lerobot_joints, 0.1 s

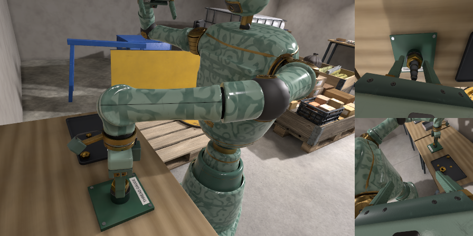R joints 77 71 -8 123 -78 113 -43, 301 -239 389, 13 77 -62, 98 -20 -4, 110. L joints 105 23 -107 59 -108 96 -13, 628 204 62, 1 1 -100, -31 -95 -1, 49. Torso joints 292. Camera 763 568 476, -53 -69 -50, -83 54 13
{"right_j1.pos": 77.2, "right_j2.pos": 70.9, "right_j3.pos": -7.9, "right_j4.pos": 122.6, "right_j5.pos": -77.9, "right_j6.pos": 112.8, "right_j7.pos": -42.8, "right_grip.pos": 100, "left_j1.pos": 105.0, "left_j2.pos": 23.2, "left_j3.pos": -106.8, "left_j4.pos": 59.3, "left_j5.pos": -107.7, "left_j6.pos": 96.4, "left_j7.pos": -13.1, "left_grip.pos": 45, "t1.pos": 291.7}

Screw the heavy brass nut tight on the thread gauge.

{"right_j1.pos": 77.2, "right_j2.pos": 70.9, "right_j3.pos": -7.9, "right_j4.pos": 122.6, "right_j5.pos": -77.9, "right_j6.pos": 112.8, "right_j7.pos": -42.8, "right_grip.pos": 100, "left_j1.pos": 104.1, "left_j2.pos": 23.3, "left_j3.pos": -105.1, "left_j4.pos": 59.0, "left_j5.pos": -109.6, "left_j6.pos": 97.6, "left_j7.pos": 15.0, "left_grip.pos": 45, "t1.pos": 291.7}
